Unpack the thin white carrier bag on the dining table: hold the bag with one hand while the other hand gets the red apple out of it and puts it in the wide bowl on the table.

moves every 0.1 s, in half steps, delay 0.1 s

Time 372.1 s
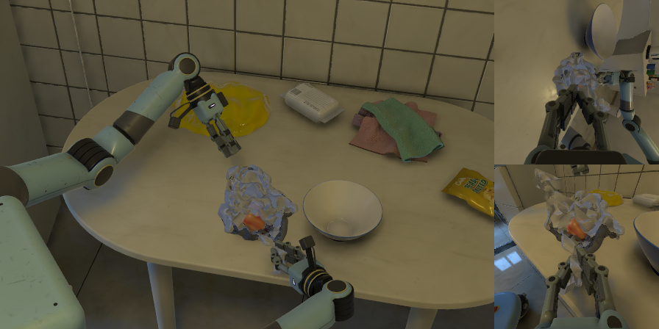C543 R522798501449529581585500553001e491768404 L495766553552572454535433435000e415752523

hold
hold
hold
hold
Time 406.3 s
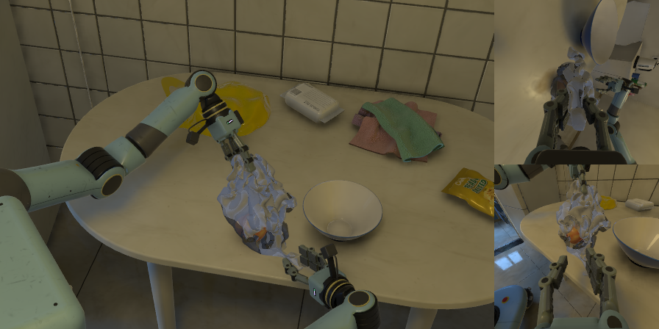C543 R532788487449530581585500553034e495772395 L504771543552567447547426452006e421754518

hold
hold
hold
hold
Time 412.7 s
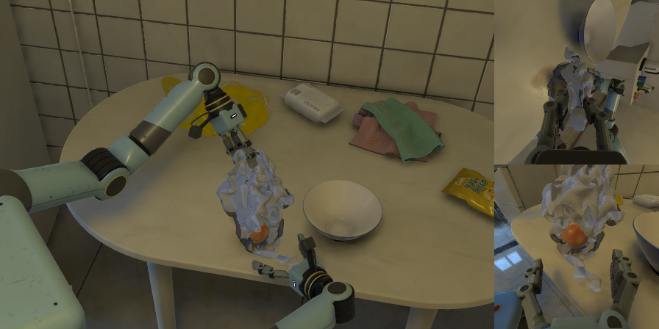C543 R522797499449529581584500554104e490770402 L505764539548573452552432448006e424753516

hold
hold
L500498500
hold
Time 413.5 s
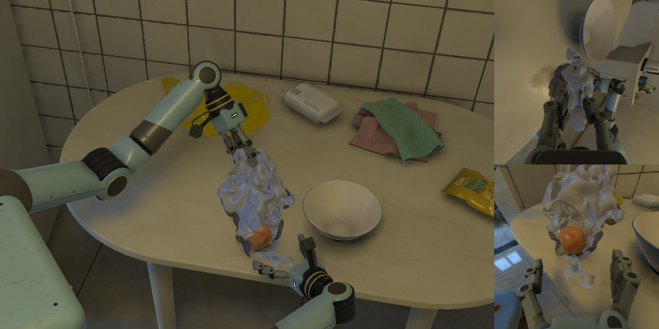C543 R522797499449530581585500553104e490770402 L505763539548574453553433448006e425753516

hold
hold
hold
hold
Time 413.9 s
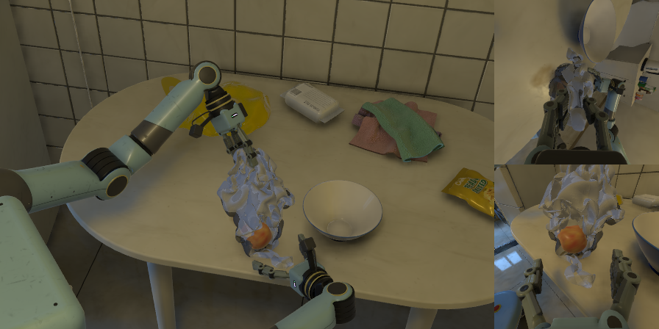C543 R522797499449530581585500553104e490770402 L505763539548574453553433448006e425753516

hold
hold
hold
hold
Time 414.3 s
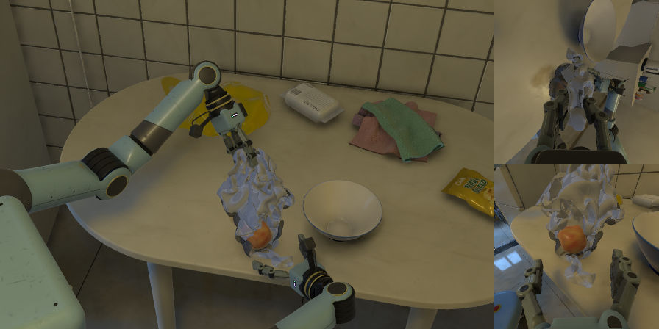C543 R522797499449530581585500553104e490770402 L505763539548574453553433448006e425753516

hold
hold
hold
hold
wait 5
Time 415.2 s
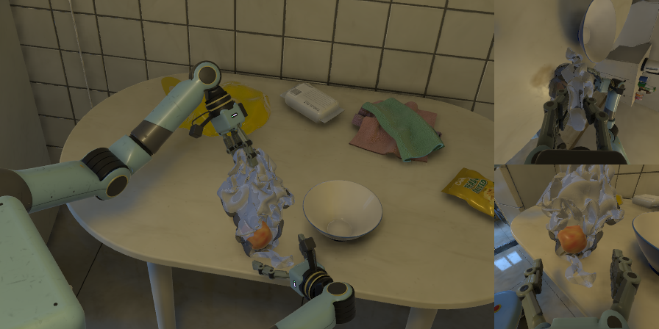C543 R522797499449530581585500553104e490770402 L505763539548574453553433448006e425753516

hold
hold
hold
hold
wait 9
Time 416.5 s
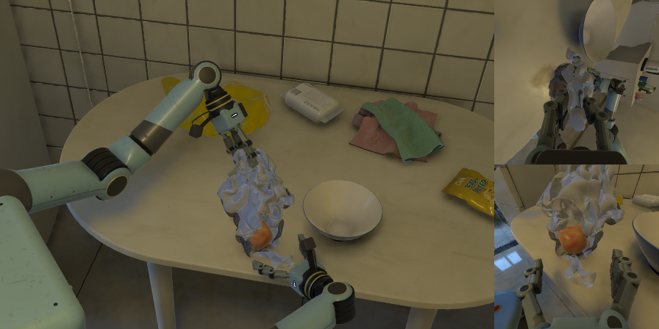C543 R522797499449530581585500553104e490770402 L505763539548574453553433448006e425753516

hold
hold
hold
hold
hold
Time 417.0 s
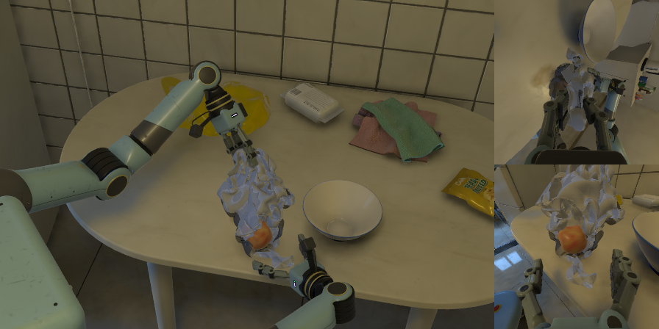C543 R522797499449530581585500553104e490770402 L505763539548574453553433448006e425753516

hold
hold
hold
hold
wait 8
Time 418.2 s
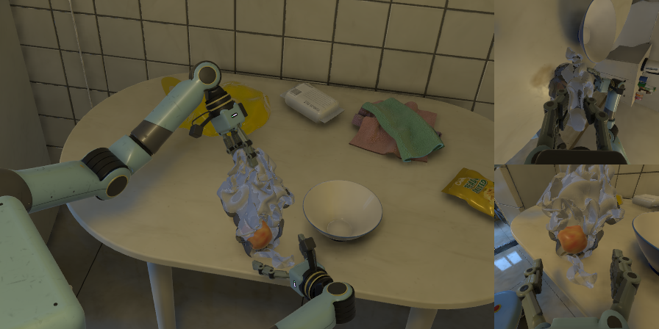C543 R522797499449530581585500553104e490770402 L505763539548574453553433448006e425753516

hold
hold
hold
hold
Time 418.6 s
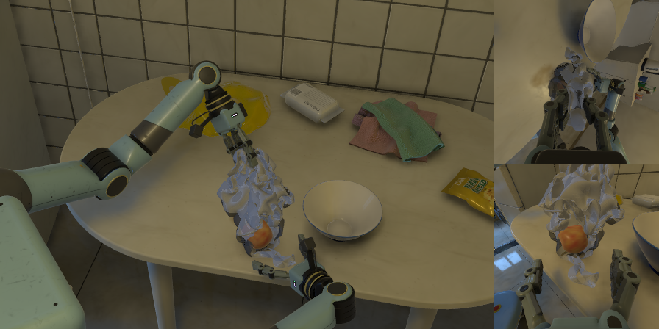C543 R522797499449530581585500553104e490770402 L505763539548574453553433448006e425753516

hold
hold
hold
hold
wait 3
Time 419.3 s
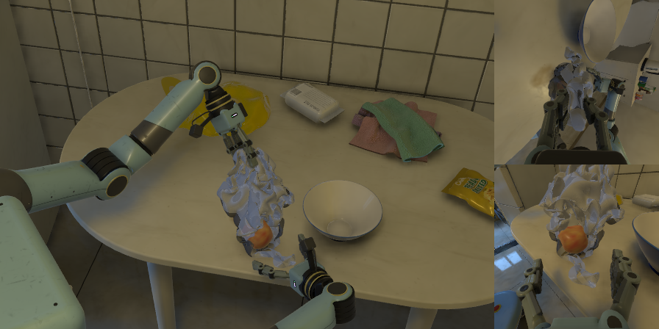C543 R522797499449530581585500553104e490770402 L505763539548574453553433448006e425753516

hold
hold
hold
hold
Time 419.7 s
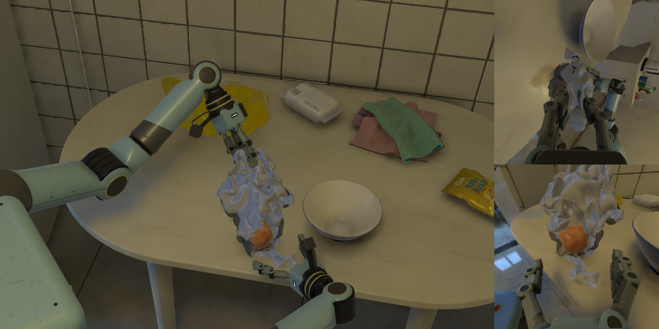C543 R522797499449530581585500553104e490770402 L505763539548574453553433448006e425753516

hold
R491500509 L499496498
R485500518 L497494499
R480500525 L497488502
R481502524 L495482503
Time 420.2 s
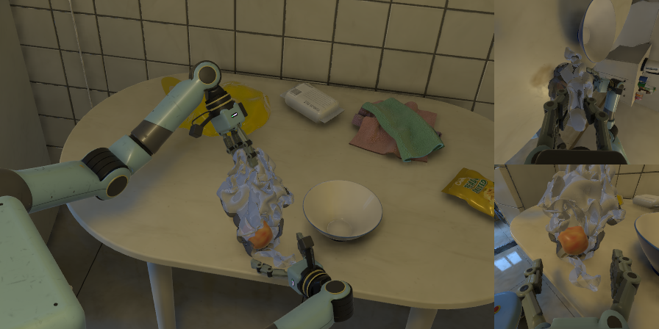C543 R521797500449529581585500553104e489770403 L505763539548574453553433448006e425753516

R481502524 L495478503
R482502521 L495476503
R480500522 L495476503
R481502524 L495476503
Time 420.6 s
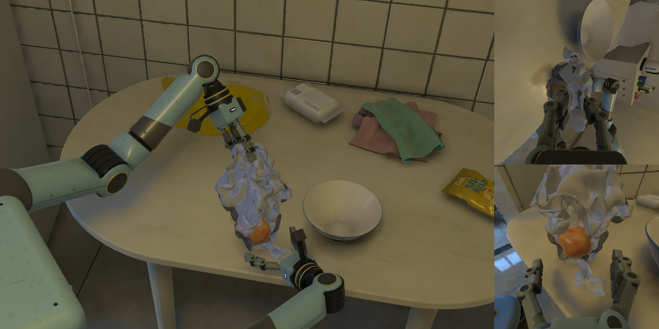C543 R517798506449529581584500553104e488769407 L505759540548574453553433448006e425751517

R481502524 L497484502
R482502521
R489500513
hold
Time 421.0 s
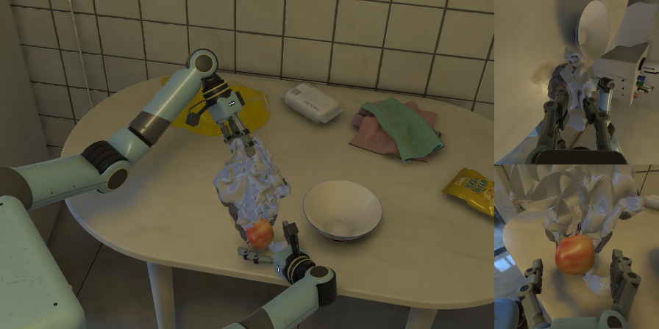C543 R514799510449529581584500553104e487767410 L504756540548574453553433448006e425749518

hold
hold
hold
hold
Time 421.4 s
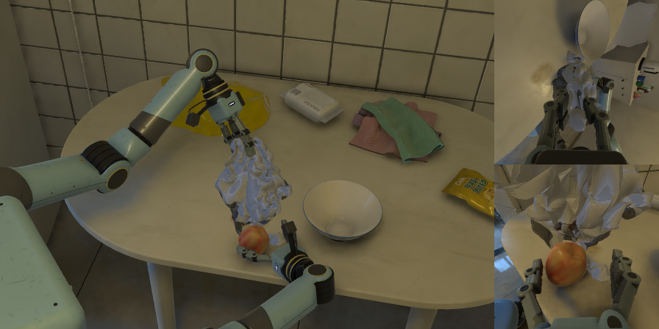C543 R513799511449530581585500553104e486767410 L504756540548574452553433448005e425749518

hold
hold
hold
hold
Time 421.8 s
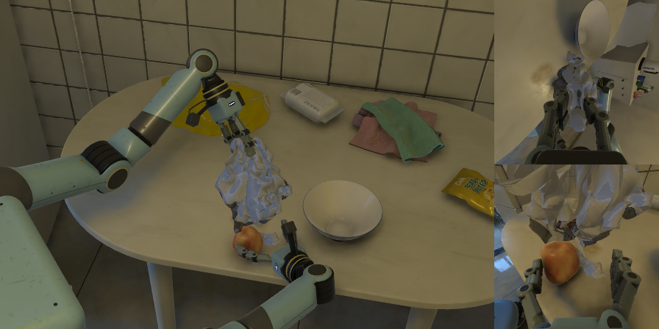C543 R513799511449530581585500553104e486767410 L504756540548574453553433448006e425749518

hold
hold
hold
hold
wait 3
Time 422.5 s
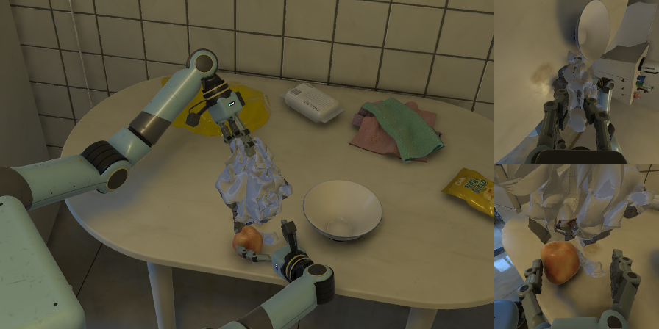C543 R513799511449530581585500553104e486767410 L504756540548574453553433448005e425749518

hold
hold
hold
hold
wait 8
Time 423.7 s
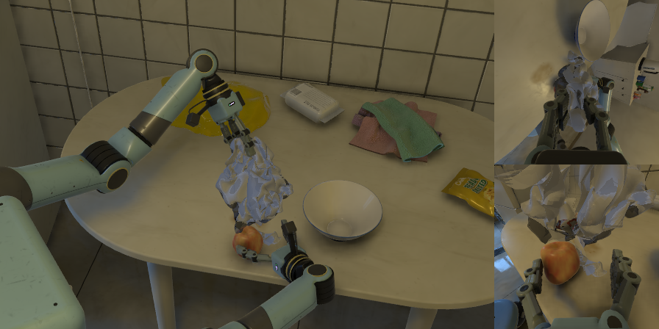C543 R513799511449530581585500553104e486767410 L504756540548574453553433448005e425749518

hold
hold
hold
hold
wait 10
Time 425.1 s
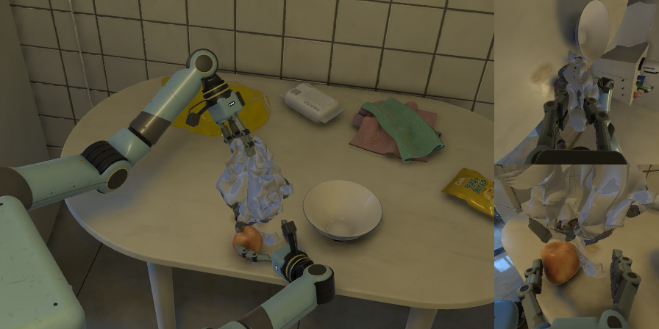C543 R513799511449530581585500553104e486767410 L504756540548574452553433448005e425749518

hold
hold
hold
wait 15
R493498499500498500494 L496486509500498500500
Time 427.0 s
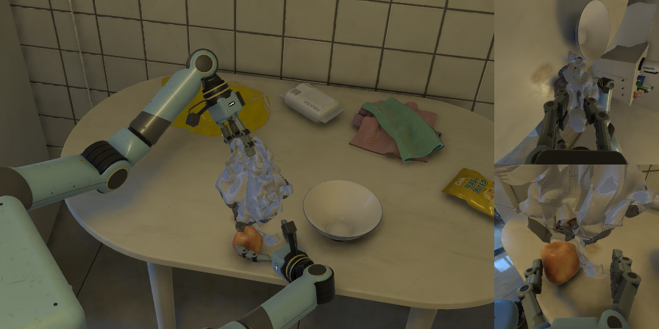C543 R513799511449530581585500553104e486767410 L504756540548574452553433448005e425749518

R484500500500496500489 L492474518499496498500
R479500500500496500500 L489466525498496497500
R479500500500496500489 L489468525498496497500
R480500502500496500500 L489468525498494497500
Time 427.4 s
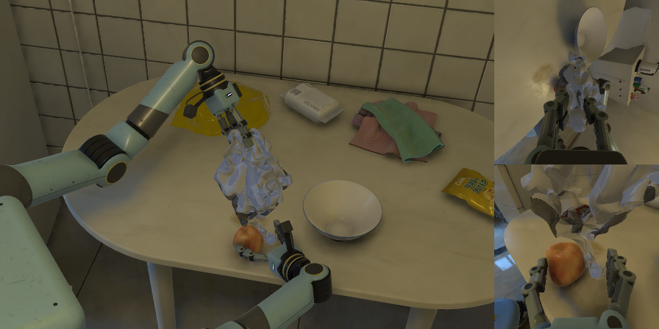C543 R510799511447530580583500555091e485768410 L502751544550573453553431450005e424747520

R479498500500494500494 L491470521
R481498499 L492480514499496498500
R484500500500496500500
R488500500
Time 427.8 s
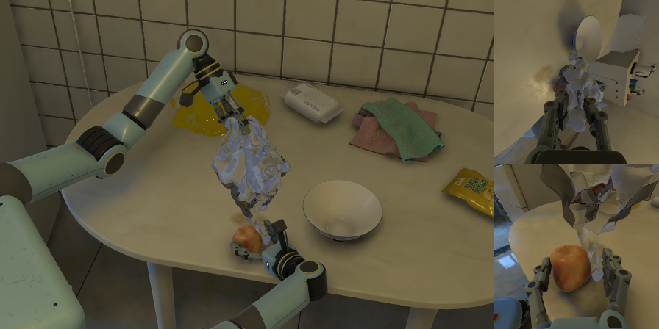C543 R507799511445530578582500558083e483769411 L501746548552572454553430452005e423743522

L502498499
R497498499
R497500499501498502479
hold
